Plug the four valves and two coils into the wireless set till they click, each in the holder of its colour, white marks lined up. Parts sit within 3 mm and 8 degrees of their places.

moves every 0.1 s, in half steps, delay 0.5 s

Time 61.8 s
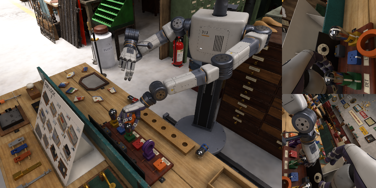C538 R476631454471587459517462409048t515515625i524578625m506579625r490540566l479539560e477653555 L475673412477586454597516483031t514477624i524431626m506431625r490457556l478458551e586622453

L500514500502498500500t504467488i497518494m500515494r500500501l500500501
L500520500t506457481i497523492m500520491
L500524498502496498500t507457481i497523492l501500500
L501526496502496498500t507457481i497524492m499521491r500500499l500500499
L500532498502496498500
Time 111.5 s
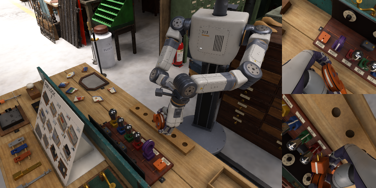C538 R512670409440499420486599509006t515537624i523558625m506558625r490543556l478542551e517672513 L513661407456573552490438578067t515494624i524412625m506412625r490460560l479460555e607624436

R502500502t500492500i500508499m500508499r500499502l500499501 Lr500499499l500499499
Ri500506500r500497503l501498505
R512502510i500503500m500504500r500498506l500499503
R530502526r500499504l501499505 Lr499499499l500499499
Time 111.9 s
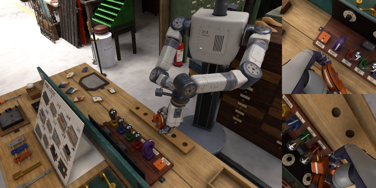C538 R512670409440499420486599509009t515535624i524559626m506559626r490543556l478542551e517672513 L513661407456573552490439578067t515494624i524412625m506412625r490459558l479460553e607624436

R538496549l501499504
R534484573r500500502
R512472592r500500502l500499502 L502496500491506503500
R487460599r500500502 L506494503479516504500
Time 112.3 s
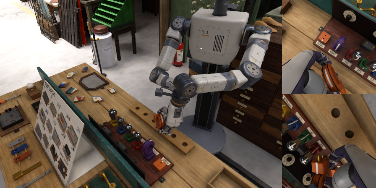C538 R513670410440499420486599509024t515528624i524566625m507566625r490540559l478540554e517672513 L513662407456573552490439578067t514494624i524412625m506412625r490458557l478459552e607624436

R461454595r500500502l500500501e456510555 L516492501464528508500
R444452588r500500502e451502556 L524492492454536510500
R429454579r500500502e445494559 L529494477447540511500
R419456569e441486561 L523496461445542511500
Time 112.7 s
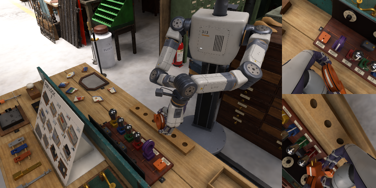C538 R519667424440499420486599509024t515527624i524566625m507567625r490540563l479539558e516676520 L513661407456574551491440580067t514494624i524412625m506412625r490458556l478458551e608624436

R408458561e440480563 L514502446443544512500
R402462552e442476563 L502506431443542512500
R400470539e448476562 L492510419445542513500t502484500i499509500m500507500r500499500
R402480525 L481514411445542513500
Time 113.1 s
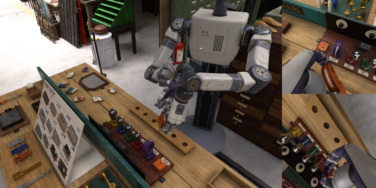C538 R507657444440499420486599509025t515527624i524566625m507567625r490540566l479539559e506677531 L518660403462586533518471594067t514494624i524412625m506412625r490458556l478458551e620627431

R414494513 L471516414443542512500
R437508503 L463520424445540513500e476510510
R462512497 L468524441453534512500e474508510
R484508497 L480524464466524508500
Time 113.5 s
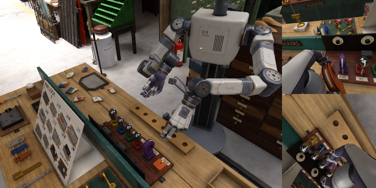C538 R487650453440499420486599509025t515527624i524566625m507567625r490540566l479539559e494672544 L518662388461592509547511587067t514494624i524412625m506412625r490457556l478458551e628630428

L491520484479514506500
hold
hold
L500500500
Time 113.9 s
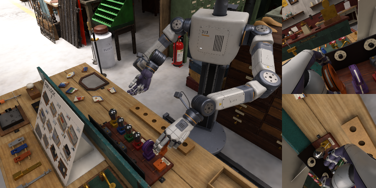C538 R476651454440499420486599509025t515527624i524566625m507567625r490540566l479539559e489669552 L512666373454588488566542563067t515494625i524412625m506413625r490457556l478458551e625632430

hold
L500502500
L500506500
L498512502502502500500
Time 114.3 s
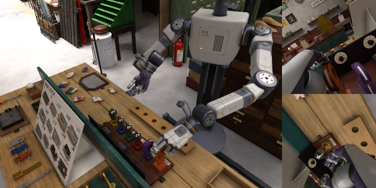C538 R476651454440499420486599509025t515527624i524566625m507567625r490540566l479539559e489669552 L511668372452586484567547557067t515494625i524412625m506413625r490457556l478458551e624633431

L498514502
L498512502t500484499i499508500
L500508500
L502504500
hold
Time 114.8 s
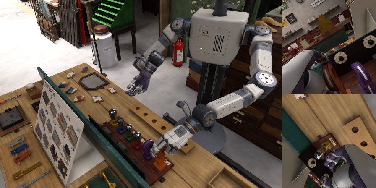C538 R476651454440499420486599509025t515527624i524566625m507567625r490540566l479539559e489669552 L511669372452586485567547557067t515494625i524412625m506413625r490457556l478458551e623634431

hold
L500500500
hold
L498500500
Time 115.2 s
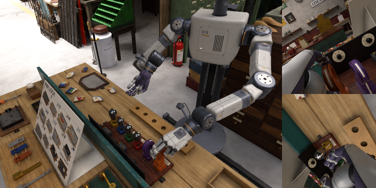C538 R476651454440499420486599509025t515527624i524566625m507567625r490540566l479539559e489669552 L511671372452586486568547557067t514494625i523412625m506412625r490457556l478458551e623635431

L498500500
L500502500
L502506500
hold
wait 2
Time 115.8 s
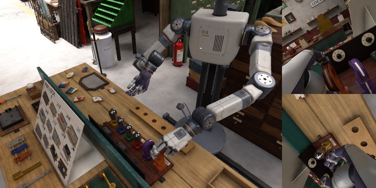C538 R476651454440499420486599509025t515527624i524566625m507567625r490540566l479539559e489669552 L511671372452586486568547557067t514494625i523412625m506412625r490457556l478458551e623635431

L500504500t501479498i500511500m500509499
L500510500t502463493i499519499m500518497r500501501l501501501
L500516500t504447484i498528496m500526494
L500520498500500498500
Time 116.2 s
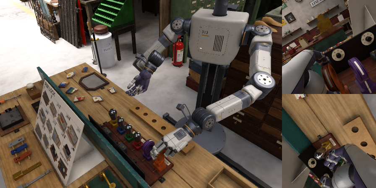C538 R476651454440499420486599509025t515527624i524566625m507567625r490540566l479539559e489669552 L511672372452586486568547557067t514494625i523412625m506412625r490457556l478458551e623635431

L502524498501500496500t505447483i498530495m499527493r500499499
L502532498m499528493l500500499
L500540498
L500548498501500494500
L501558496503500492500
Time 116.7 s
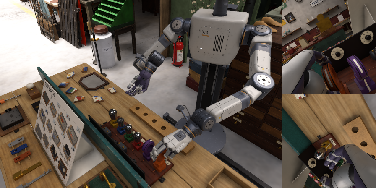C538 R476651454440499420486599509025t515527624i524566625m507567625r490540566l479539559e489669552 L511674372452586486568547557065t515492625i524412625m507413625r490458557l478459552e622636432

L501564496
L501562496503500492500
hold
L499560496
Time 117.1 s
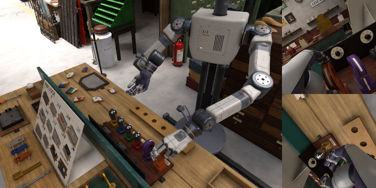C538 R477650455440498420485599509025t515527624i524566625m507567625r490540566l479539559e489669552 L511675373452586485568547556065t515490624i524411625m507411625r490457556l478459551e621637432

hold
hold
L498546498503500494500
L500532498
L500518498503500496500
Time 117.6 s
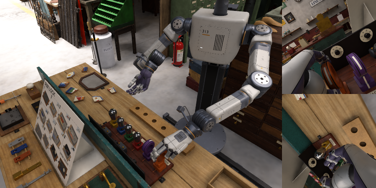C538 R477650455440498420485599509025t515527624i524566625m507567625r490540566l479539559e489669552 L511675372452587486568547556065t516489624i524409625m507410625r490457556l478459551e621637433

L500506500500500500500
L500498500
L500494500
L500494500t504449483i497531496m499529493
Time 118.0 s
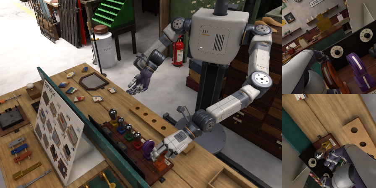C538 R477650455440498420485599509025t515527624i524566625m507567625r490540566l479539559e489669552 L511675372452587486568547556065t516489624i524409625m507410625r490457556l478459551e621637432

L502494500
hold
hold
L502498500
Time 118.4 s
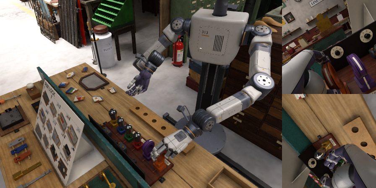C538 R476651454440499420486599509025t515527624i524566625m507567625r490540566l479539559e489669552 L511675372453587486568546557064t516490624i524411625m507411625r490457556l478459551e623637432

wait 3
Lt502466493i499519499m499518497
L502496500t500494500i500503500m500503500
L502494500t500502500i500498500m500498500
Lt500503500i500496500m500496500
Lt500508499i500493500m500493500r500501501l500501501
Lt500521497i500488500m500484499r500500503l501502503
L500502500t500519498i500488499r500501504l501501505
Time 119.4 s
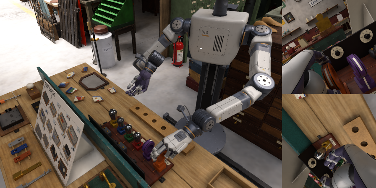C538 R476651454440499420486599509025t515527624i524566625m507567625r490540566l479539559e489669552 L511674372453587486568546556066t516491624i524410625m506411626r490457556l478459551e623637432

Lt500510499r500502507l500501503
Lt500500501i500499500m500501500
Li500501501m500502501r500501505l500500502
Lt500498501r500500502
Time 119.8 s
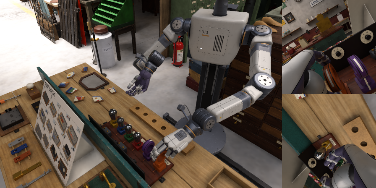C538 R476651454440499420486599509025t515527624i524566625m507567625r490540566l479539559e489669552 L512673372452587486568547556087t515503624i524401625m506401626r490458557l478460552e623636432

hold
L500500500r500500501l501500502
hold
L500498500l500500502
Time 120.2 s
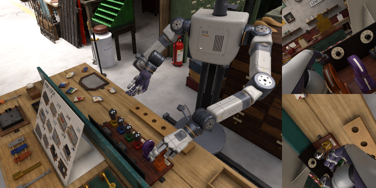C538 R476651454440499420486599509025t515527624i524566625m507567625r490540566l479539559e489669552 L512674372453587486568546556096t515512623i524395624m506395625r490460564l478461556e623636432

L500496500
L502488500
L506472503
L511452508
L513432517
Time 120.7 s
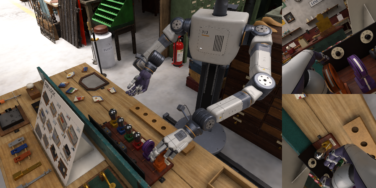C538 R476651454440499420486599509025t515527624i524566625m507567625r490540566l479539559e489669552 L512673372453587486568546556096t515511623i524397625m506396626r490460566l479461559e623636432

L514422525
L513422531
L513436531
L510458526
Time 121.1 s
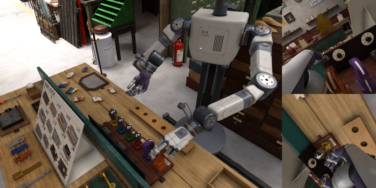C538 R476651454440499420486599509025t515527624i524566625m507567625r490540566l479539559e489669552 L513667374453587486568546557096t515511623i524397625m506396626r490460566l478461559e626635430

L507480517
L503494509
hold
hold
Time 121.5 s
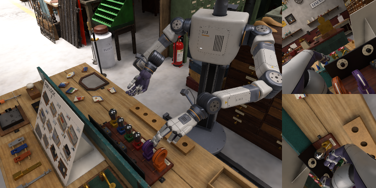C538 R476651454440499420486599509025t515527624i524566625m507567625r490540566l479539559e489669552 L516652379453587486568547557096t515511623i524397625m506396626r490460566l478461559e632630427

hold
hold
hold
hold
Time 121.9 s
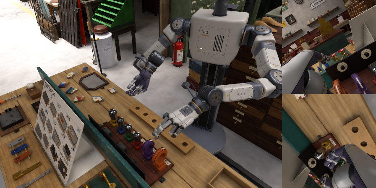C538 R476651454440499420486599509025t515527624i524566625m507567625r490540566l479539559e489669552 L516650381453587486568546557096t515511623i524397625m506396626r490460566l478461559e634630427

hold
hold
hold
hold
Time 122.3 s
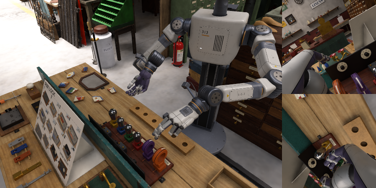C538 R476651454440499420486599509025t515527624i524566625m507567625r490540566l479539559e489669552 L516651381453587486568546557096t515511623i524397625m506396626r490460566l478461559e634630427

hold
hold
hold
hold
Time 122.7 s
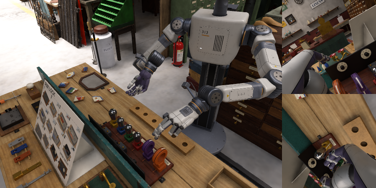C538 R476651454440499420486599509025t515527624i524566625m507567625r490540566l479539559e489669552 L516651381453587486568546557096t515511623i524397625m506396626r490460566l478461559e634630427

done
